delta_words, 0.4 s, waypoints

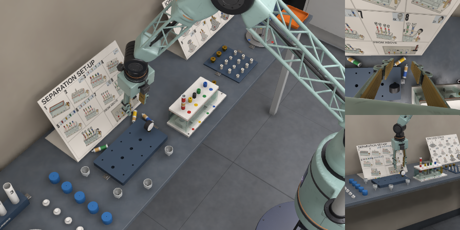R -139 1398 1167, -8 98 19, 71 -7 70, 68. Camera 1492, 1 78 62, 100 -1 0

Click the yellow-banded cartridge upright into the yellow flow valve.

R left 9 down 48 away 1 tipaway 4 ccw 18 tipleft 2
